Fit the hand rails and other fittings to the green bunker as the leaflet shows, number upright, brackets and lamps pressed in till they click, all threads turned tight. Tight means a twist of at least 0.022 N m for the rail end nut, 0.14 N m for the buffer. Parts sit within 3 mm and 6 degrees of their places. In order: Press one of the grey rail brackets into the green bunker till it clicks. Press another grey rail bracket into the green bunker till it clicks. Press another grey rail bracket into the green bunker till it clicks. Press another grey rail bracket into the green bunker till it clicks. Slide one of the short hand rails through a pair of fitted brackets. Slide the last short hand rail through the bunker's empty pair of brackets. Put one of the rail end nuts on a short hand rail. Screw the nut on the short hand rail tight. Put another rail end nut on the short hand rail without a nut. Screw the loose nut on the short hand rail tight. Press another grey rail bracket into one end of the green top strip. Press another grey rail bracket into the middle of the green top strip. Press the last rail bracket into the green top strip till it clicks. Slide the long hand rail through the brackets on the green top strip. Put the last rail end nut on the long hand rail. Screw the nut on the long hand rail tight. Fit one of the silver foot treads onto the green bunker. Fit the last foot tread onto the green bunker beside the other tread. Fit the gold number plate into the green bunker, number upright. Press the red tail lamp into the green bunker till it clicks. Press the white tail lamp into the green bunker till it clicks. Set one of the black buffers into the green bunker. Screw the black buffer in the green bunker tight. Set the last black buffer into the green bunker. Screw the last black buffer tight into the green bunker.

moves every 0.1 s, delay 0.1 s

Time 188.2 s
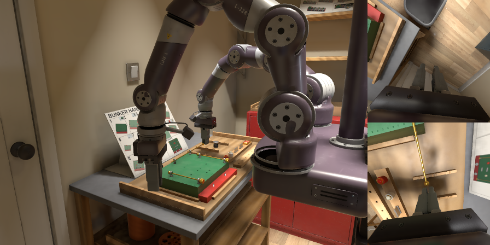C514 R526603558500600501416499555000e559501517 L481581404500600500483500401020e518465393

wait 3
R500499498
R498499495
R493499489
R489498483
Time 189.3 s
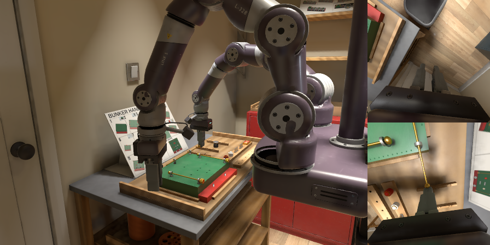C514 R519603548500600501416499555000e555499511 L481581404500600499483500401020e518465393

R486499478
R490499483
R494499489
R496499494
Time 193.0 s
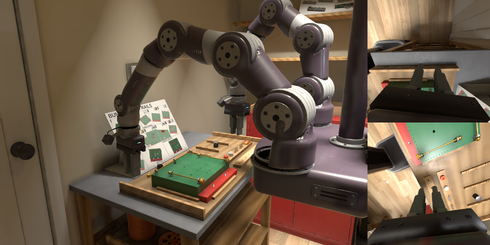C514 R555580518499600501429499570020e581465488 L458594454501600499434501575028e500490421

L496501509501513500500
L499500503500506501500
L500499500
hold
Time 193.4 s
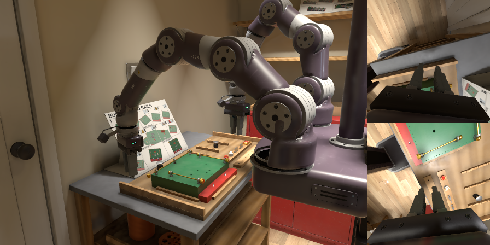C514 R555580518500600501429499570020e581465488 L456594457500600499448501585028e498493424

hold
B500499500
B502492500
B504478500
L502499502500500500500 B507463500
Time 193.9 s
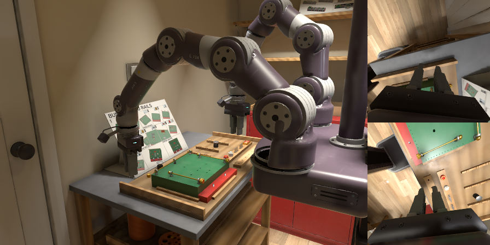C514 R555580518500600501429499570020e581465490 L456594457500600500448500585028e499493425

B509452500
B511446500
B511445501
B510450501
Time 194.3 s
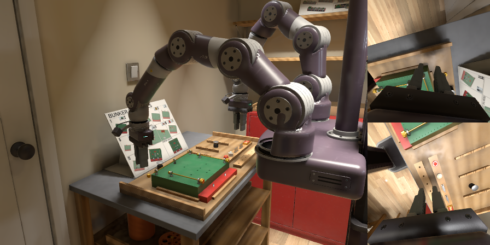C514 R563580538500600501429499570020e589465508 L464594477500600500448500585028e506493443

B508459500
B506472500
R499498495 B503486500
L499500496
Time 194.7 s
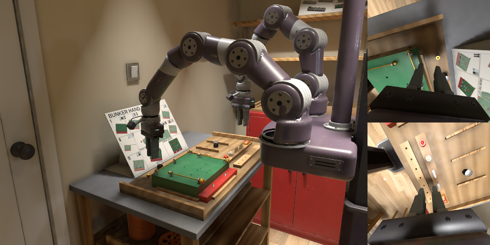C514 R570580555500600500429499570020e596465525 L471594494500600499447501585028e513493460

R499498496
hold
hold
hold
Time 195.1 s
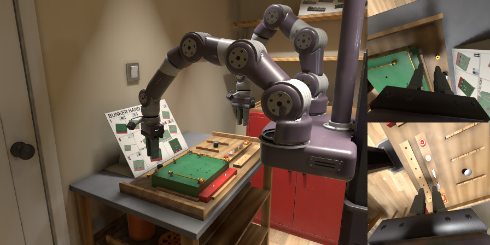C514 R570580555500600501429499570020e596465525 L470594494500600500447500585028e513493461

hold
hold
hold
L498506501
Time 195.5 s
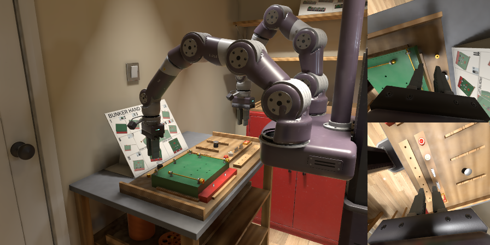C514 R570580555500600501429499570020e596465526 L471594495500600500448500585028e513493461

L494515504
L489526509
L486534511
L489531509
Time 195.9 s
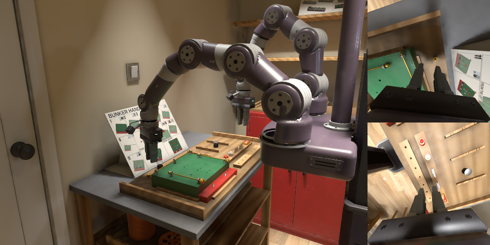C514 R570580555500600501429499570020e596465526 L468601496501600499447501585028e511500463

L493521505
L497511501
L500504500
hold
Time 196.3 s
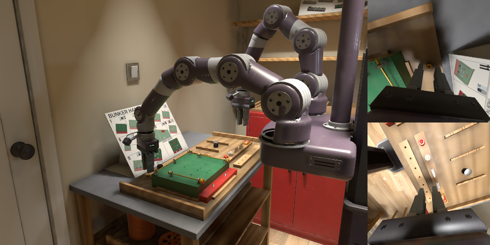C514 R570580555500600501429499570020e596465526 L464611499501600499447501585028e507511465

hold
L500500499
hold
hold
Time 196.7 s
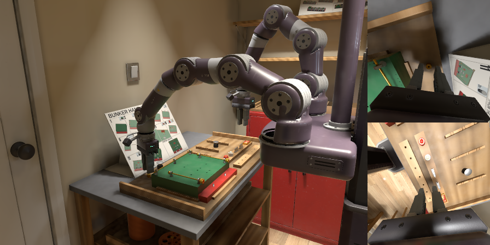C514 R570580555500600501429499570020e596465526 L464612499500600500447500585028e507512465

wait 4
L501503499
L500507499
L500509499
L500509499
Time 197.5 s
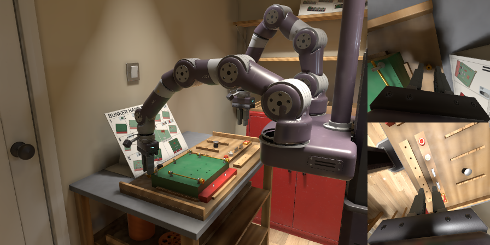C514 R570580555500600501429499570020e596465526 L464613499500600500447500585028e507513465

L501507499
hold
L501500499
L501499499501501500472
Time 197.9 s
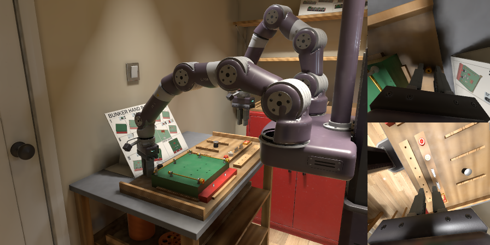C514 R570580555500600501429499570020e596465526 L464617499500600500447500585028e507515466

hold
L500499500500500500500
hold
hold
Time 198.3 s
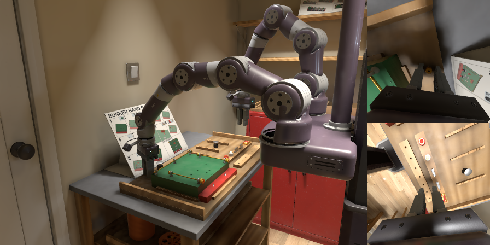C514 R570580555500600501429499570020e596465526 L464617499500600500448500586028e507515466

hold
hold
hold
L501498498
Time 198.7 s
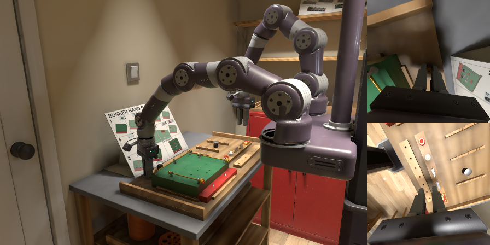C514 R570580555500600501429499570020e596465526 L464617499500600500448500585015e507515466

L503490497
L505479494
L512467487500499500500
L519459479500498500500
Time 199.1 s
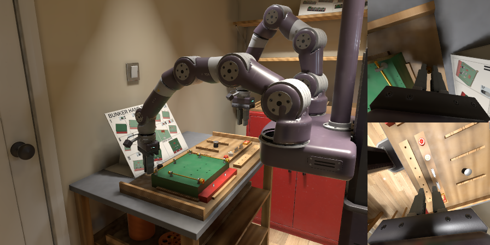C514 R570580555500600501429499570020e596465526 L465611497500600500448500585015e508511465

L526460471499498499500
L530468466499498499500
L530478466499498499500
L527485468499498499500
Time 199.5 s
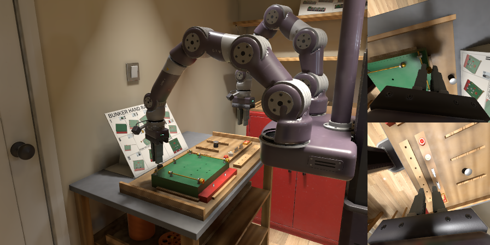C514 R570580555500600501429499570020e596465526 L477596486499600501445499584015e515490458

L520490476
L513494486
L507497493
hold
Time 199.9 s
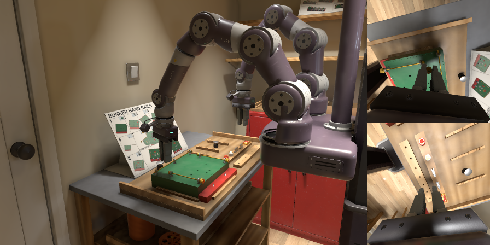C514 R570580555500600501429499570020e596465526 L484592478500600500444500583015e520481452

hold
hold
B499504500
B497514500
B494529499
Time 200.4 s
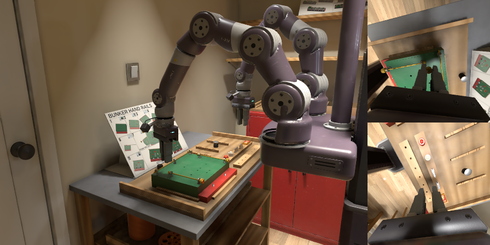C514 R570580555500600501429499570020e596465525 L484592477500600500444500583015e520481451

B491542499
B489552499
B489556500
B489555499
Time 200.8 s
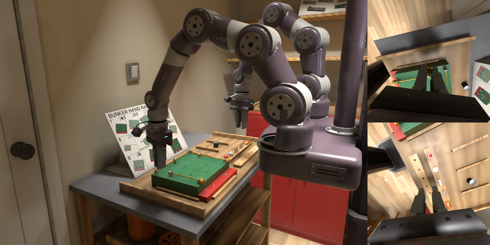C514 R564580539500600501429499570020e590465509 L478592461500600500444500583015e514481435

B490549499
L502499503500500500500 B491540499
B494527500
B497512500
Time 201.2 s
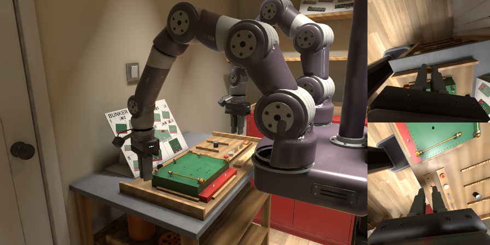C514 R556580518500600501429499570020e582465489 L470592440501600500444500583015e506481415

hold
hold
L501499501
hold
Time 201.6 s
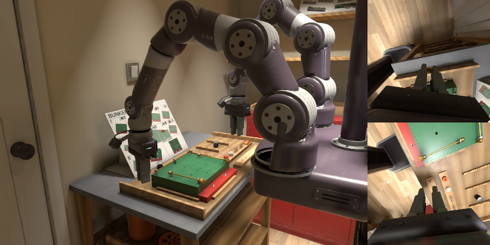C514 R555580516500600501429499570020e581465486 L469592439500600500444500583015e505481413

hold
hold
hold
hold
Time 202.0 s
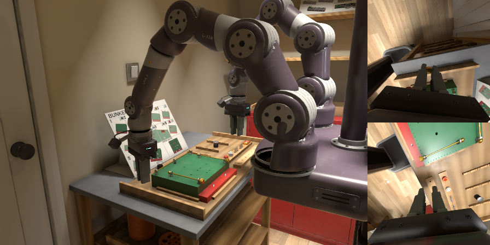C514 R555580516500600501429499570020e581465486 L469592438500600500444500583015e505481412

hold
R494500497 L500498501500504500500
R486502493500499500500 L500498503500509500500
R473505488500498500500 L499497507500516500500
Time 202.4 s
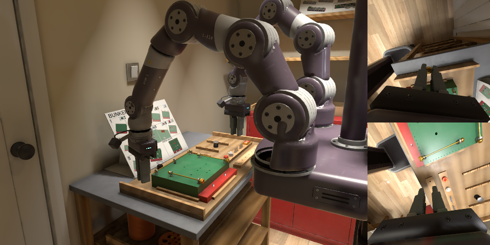C514 R555580516500600501429499570020e580465486 L469592438500600500445500583015e505481413

R462507485500497500500 L498496511502521502500
R455508482500496501500 L497495520509517513500
R452508481500496501500 L496494528519509525500
R452508480500496501500 L497496529524505529500
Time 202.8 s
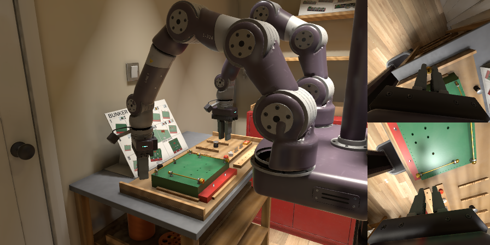C514 R539583509500600501426500567020e571469485 L468591444493600505469493595015e507480414

R452508480500496501500 L498498527526505529500
R450509480500496501500 L498501525527509527500
R449509481500497501500 L500504523528515523500
R450509481499497501500 L502506519526522517500
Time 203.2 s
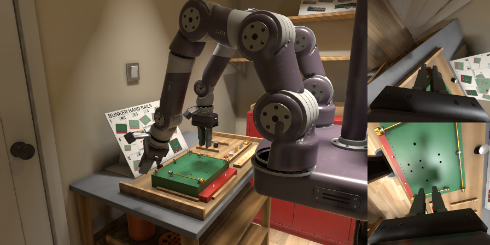C514 R518587500501600501422500563020e557476481 L466591456456580541491451587015e513481413

R450509480499496502500 L503508516523528513500
R451509480500496502500 L504508513521532512500
R451508480500496501500 L505508510519533513500
R452508481500496501500 L505508507518533514500
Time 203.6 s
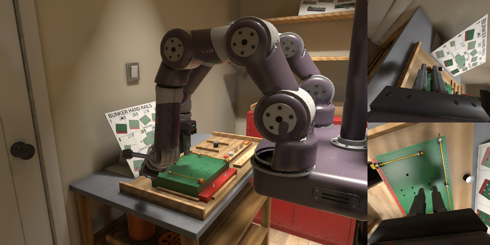C514 R499591493500600500420500559020e544486477 L465594463461554575528430565015e500498409

R457509483500497501500 L505508506517533515500
R470508488500498501500 L505508505517532516500
R483507494 L505508505517531517500
R493505498 L505507504517530518500
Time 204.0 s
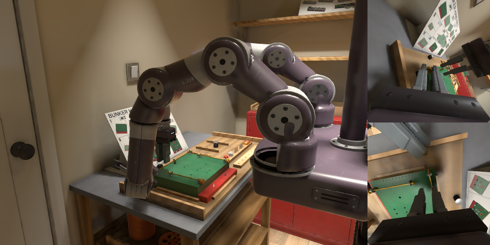C514 R479595484500600501417500555020e535498473 L467598467500523597570431516015e488519402

R499503500499499501500 L505507505517529519500
L505506505517527519500
L505505505516524517500
R501499500 L504504503513517513500
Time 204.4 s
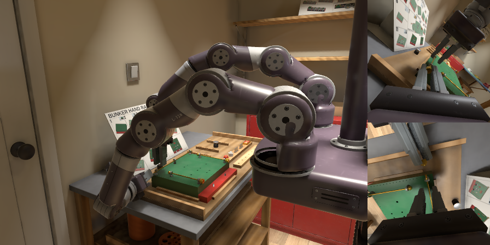C514 R477597483500600500416500554020e533501472 L468601470539505592583456467015e483542402

L504502502509510509500
L503500502504505504500
L502499501
hold
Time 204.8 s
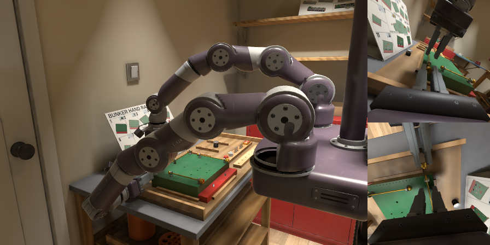C514 R476597483500600500416500554020e533501472 L469602470555500583580473447015e484556404

hold
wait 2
L502498501
L503498501
hold
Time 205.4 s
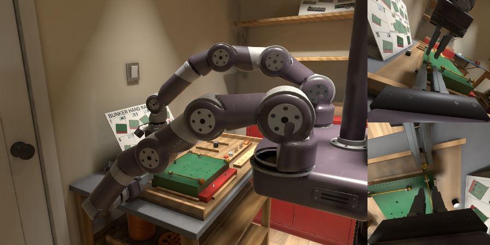C514 R476597483500600500416500555020e533501472 L469602471556500583580473446015e484556404

hold
hold
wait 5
R502504500 L502498501
R502509500
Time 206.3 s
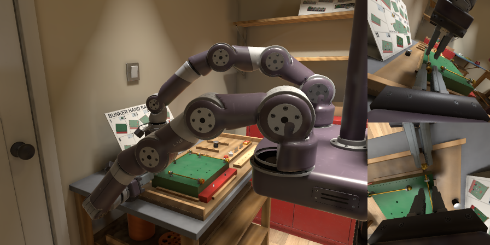C514 R476597483499600500416500555020e533501472 L469602471556500583580473446015e484556404

R502511500 L503499502
R502510500 L504499503501500501500
R502507500 L505499504
R502503500501500501480 L505498503
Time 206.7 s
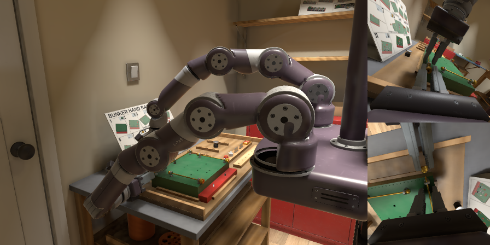C514 R477602483500600500416500555020e532504473 L470602472556500583580474446015e484555405

R501500500 L504498502
R501499500500500500500 L503499502
hold
hold
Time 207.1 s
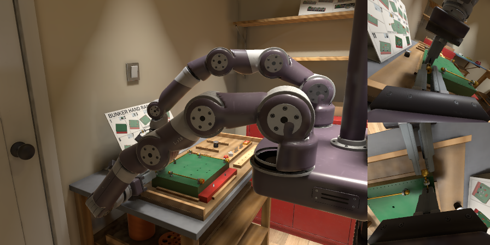C514 R477603483499600501416499554002e532504472 L471602473556500583580474446015e485555406

hold
L503498500501499501500
L503498501502499503500
L503499502503500505500
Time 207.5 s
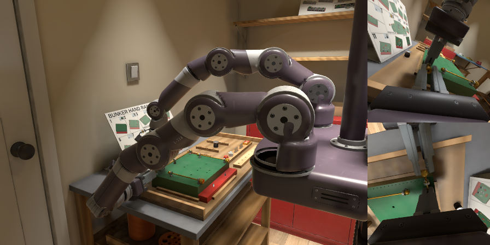C514 R477603483499600501416499554002e532505473 L471602473555499583581475447015e485554406

L503499503504500506500
L504499503504500507500
L503499502505500507500
L503499502505500507500e500500501
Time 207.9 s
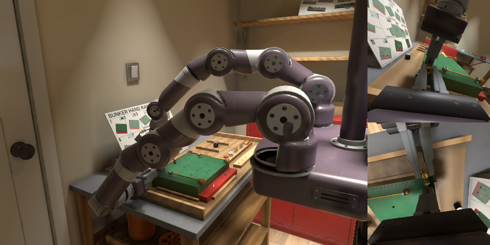C514 R477603483499600501416499555002e532505473 L472602474555500583583486445015e485554406

L503498502504500507500
L503499502504500506500
L503499502503500504500
R501499499 L503499501502500503500
